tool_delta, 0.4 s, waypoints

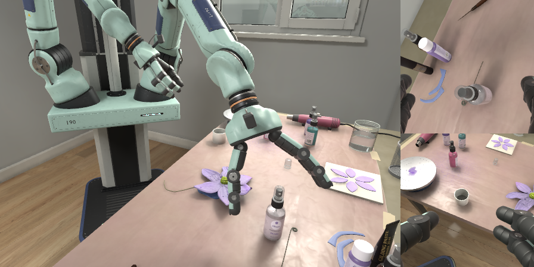R -82 217 877, 69 72 -9, -12 0 -99, 79, tips 0 -52 176, 15 50 178, -15 50 178. L 154 313 418, 32 78 -54, -93 37 -1, 152, tips 0 89 178, 15 -89 179, -15 -90 178. Camera 1180, 0 41 91, 100 -1 0

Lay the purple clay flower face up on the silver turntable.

R500500501501500500501t500500500i500500500m500501500 L508493478500500500485t500490499i500511500m500512500
